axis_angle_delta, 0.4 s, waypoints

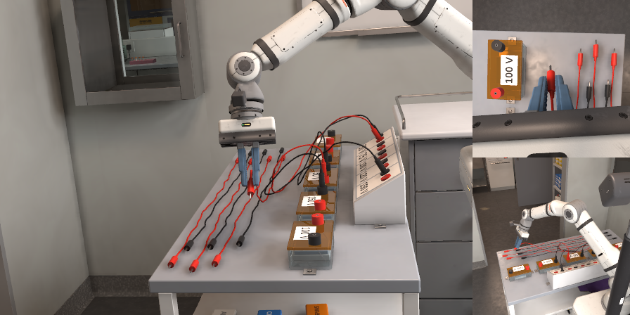R 616 410 152, -6 41 -91, 99 15 0, 11. Camera 351 1624 516, 22 -94 -25, -97 -21 -9

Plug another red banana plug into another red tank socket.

position: -6.4 -6.0 3.7; rotation: -0.96 -0.20 0.21 28.8; gripper: 0.0
